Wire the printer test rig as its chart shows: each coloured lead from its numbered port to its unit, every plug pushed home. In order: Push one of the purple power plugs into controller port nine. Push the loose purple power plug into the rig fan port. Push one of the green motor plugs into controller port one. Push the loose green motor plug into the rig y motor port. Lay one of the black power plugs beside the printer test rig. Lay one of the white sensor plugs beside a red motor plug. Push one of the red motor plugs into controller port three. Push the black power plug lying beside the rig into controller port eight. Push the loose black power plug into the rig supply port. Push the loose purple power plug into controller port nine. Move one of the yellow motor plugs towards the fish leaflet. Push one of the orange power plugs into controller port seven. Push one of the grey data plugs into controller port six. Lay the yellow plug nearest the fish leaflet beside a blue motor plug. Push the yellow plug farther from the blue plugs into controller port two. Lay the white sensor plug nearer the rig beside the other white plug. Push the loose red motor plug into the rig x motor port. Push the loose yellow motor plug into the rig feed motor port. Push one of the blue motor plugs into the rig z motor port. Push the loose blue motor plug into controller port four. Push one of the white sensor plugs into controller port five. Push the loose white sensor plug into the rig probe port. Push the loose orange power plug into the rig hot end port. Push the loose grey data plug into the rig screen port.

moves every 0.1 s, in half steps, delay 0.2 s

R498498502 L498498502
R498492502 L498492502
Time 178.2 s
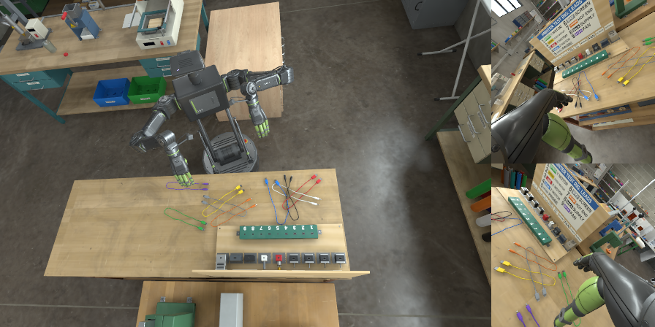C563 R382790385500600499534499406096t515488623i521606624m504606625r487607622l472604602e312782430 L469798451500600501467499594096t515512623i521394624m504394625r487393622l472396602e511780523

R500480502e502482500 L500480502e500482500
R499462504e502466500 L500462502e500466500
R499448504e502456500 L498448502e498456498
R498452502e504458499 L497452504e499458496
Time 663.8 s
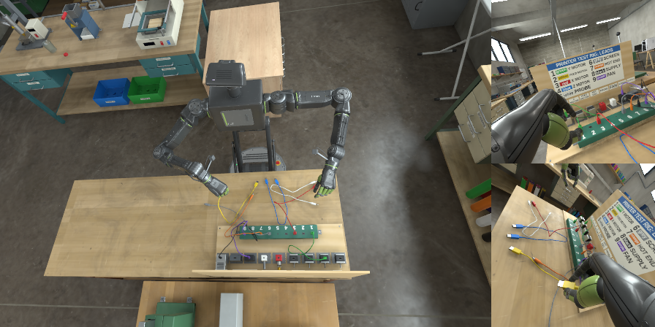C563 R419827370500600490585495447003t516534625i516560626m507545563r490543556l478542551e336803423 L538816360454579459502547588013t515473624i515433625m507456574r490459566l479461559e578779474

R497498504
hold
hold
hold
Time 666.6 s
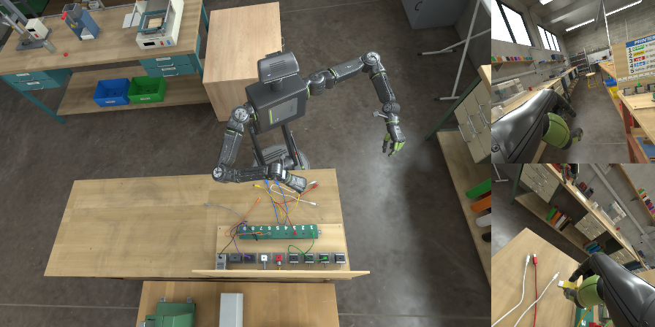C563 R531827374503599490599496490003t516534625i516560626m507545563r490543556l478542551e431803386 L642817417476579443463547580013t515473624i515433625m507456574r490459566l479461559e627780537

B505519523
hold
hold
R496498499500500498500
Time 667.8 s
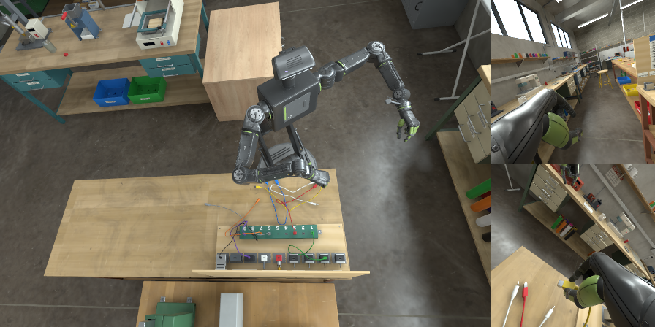C563 R547827378505599490600495497003t517534625i516560626m507545563r490543556l478542551e448803383 L654816430480579441457547577013t515473624i515433625m507456574r490459566l479461559e632779549

R500498502t499512496
hold
hold
hold
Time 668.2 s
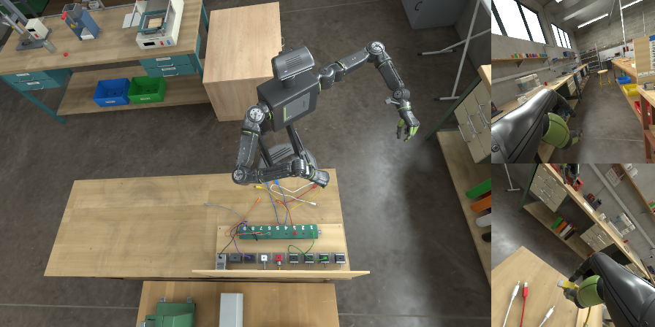C563 R547827378505599490600495497003t516534625i516560626m507545563r490543556l478542551e448803383 L654816430480579441458547577013t515473624i515433625m507456574r490459566l479461559e632779549

hold
hold
hold
hold
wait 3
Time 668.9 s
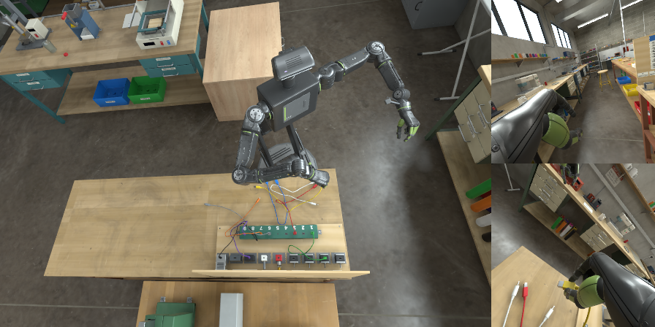C563 R547827378505599490600495497003t516534625i516560626m507545563r490543556l478542551e448803383 L654816430480579441458547577013t515473624i515433625m507456574r490459566l479461559e632779549

hold
hold
hold
hold
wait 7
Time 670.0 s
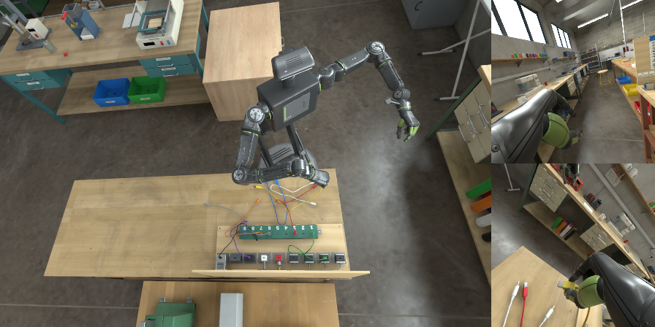C563 R547827378505599490600495497003t516534625i516560626m507545563r490543556l478542551e448803383 L654816430480579441458547577013t515473624i515433625m507456574r490459566l479461559e632779549

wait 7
Rt501512497
hold
hold
hold
hold
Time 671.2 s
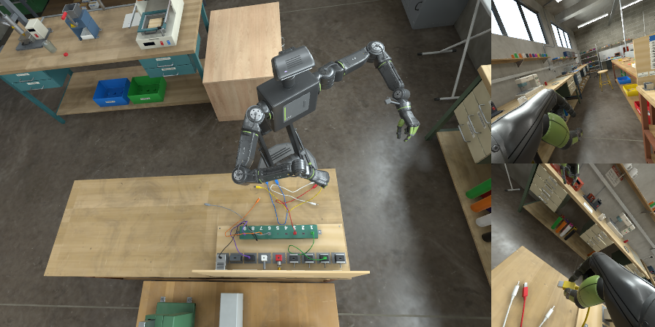C563 R547827378505599490600495497004t516534625i516560626m507545563r490543556l478542551e448803383 L654816430480579441458547577013t515473624i515433625m507456574r490459566l479461559e632779549

hold
hold
hold
hold
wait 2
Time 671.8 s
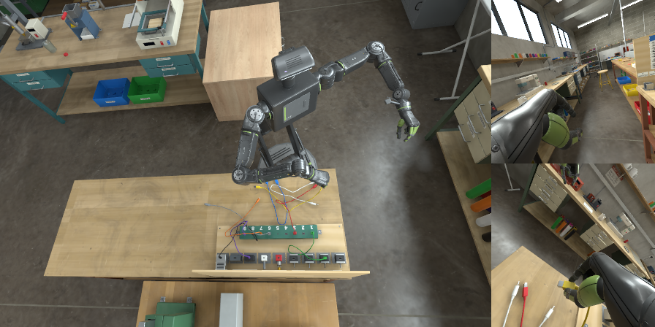C563 R547827378505599490600495497004t516534625i516560626m507545563r490543556l478542551e448803383 L654816430480579441458547577013t515473624i515433625m507456574r490459566l479461559e632779549

hold
hold
hold
hold
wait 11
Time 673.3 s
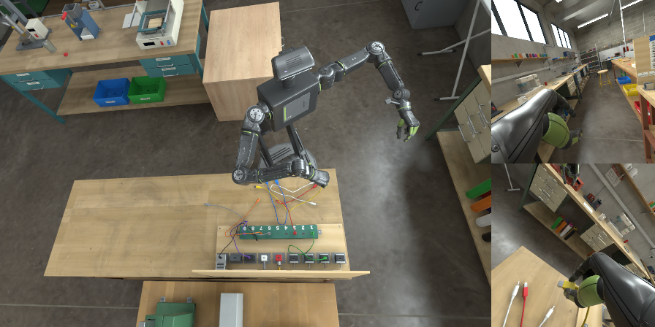C563 R547827378505599490600495497004t516534625i516560626m507545563r490543556l478542551e448803383 L654816430480579441458547577013t515473624i515433625m507456574r490459566l479461559e632779549

hold
hold
hold
hold
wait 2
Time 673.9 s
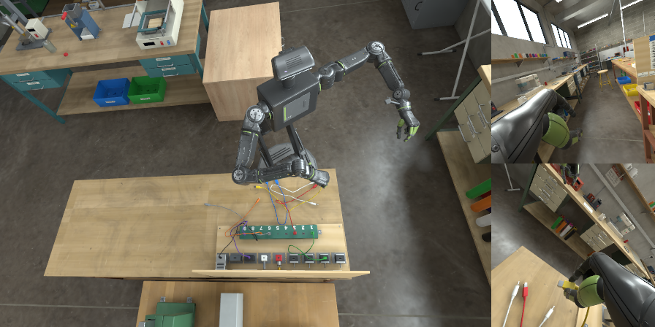C563 R547827378505599490600495497004t516534625i516560626m507545563r490543556l478542551e448803383 L654816430480579441458547577013t515473624i515433625m507456574r490459566l479461559e632779549

hold
Rt502513496i502488496
hold
hold
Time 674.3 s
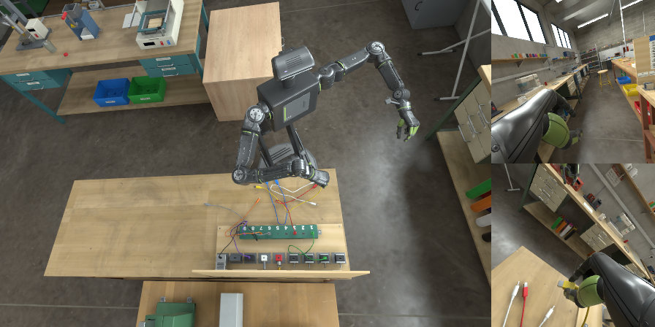C563 R547827378505599490600495497004t516534625i516560626m507545563r490543556l478542551e448803383 L654816430480579441458547577013t515473624i515433625m507456574r490459566l479461559e632779549

hold
hold
hold
hold
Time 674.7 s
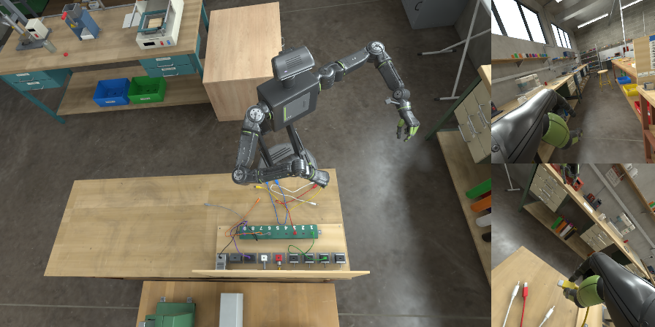C563 R547827378505599490600495497003t517534625i516560626m507545563r490543556l478542551e448803383 L654816430480579441458547577013t515473624i515433625m507456574r490459566l479461559e632779549

Rt499513496
hold
hold
hold
hold
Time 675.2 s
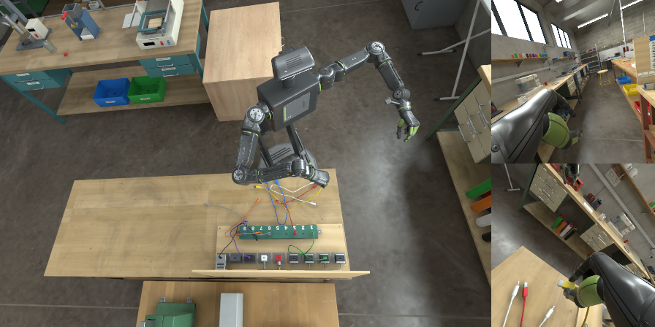C563 R547827378505599490600495497003t517534625i516560626m507545563r490543556l478542551e448803383 L654816430480579441458547577013t515473624i515433625m507456574r490459566l479461559e632779549

hold
hold
hold
hold
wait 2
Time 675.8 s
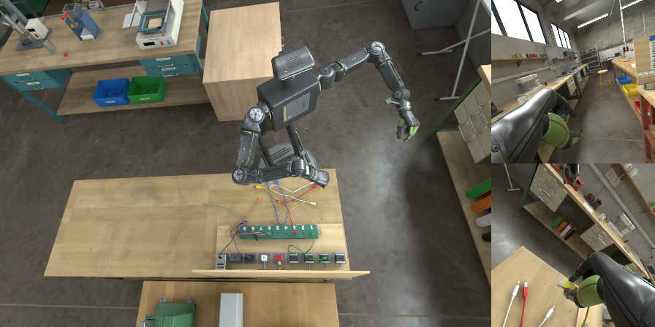C563 R547827378505599490600495497003t516534625i516560626m507545563r490543556l478542551e448803383 L654816430480579441458547577013t515473624i515433625m507456574r490459566l479461559e632779549

hold
hold
hold
hold
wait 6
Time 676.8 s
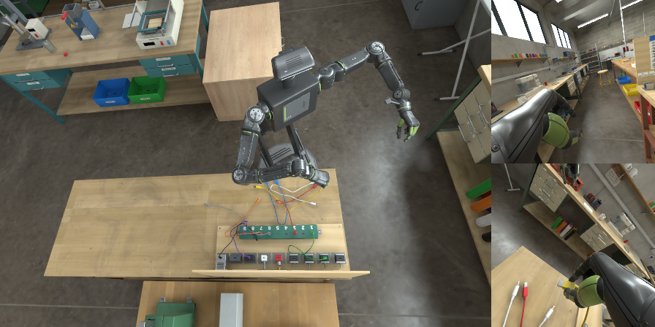C563 R547827378505599490600495497003t516534625i516560626m507545563r490543556l478542551e448803383 L654816430480579441458547577013t515473624i515433625m507456574r490459566l479461559e632779549

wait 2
R487500483492500500500
R477502463484500501500
R463506441478500499500
R454510425471498500500
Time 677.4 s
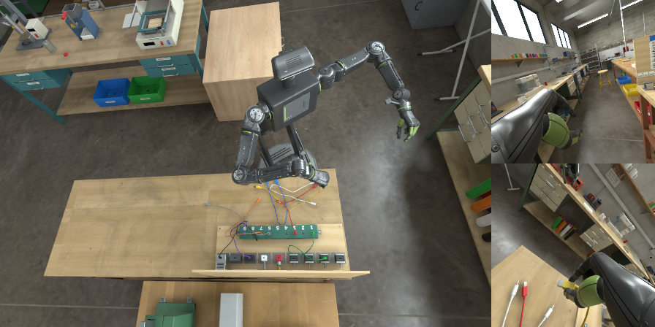C563 R547827376505599488600495497003t516534625i516560626m507545563r490543556l478542551e448803383 L654816430480579441458547577013t515473624i515433625m507456574r490459566l479461559e632779549

R450510416467498499500
R450510414467500499500
R452510416467500499500
R454512417467500499500
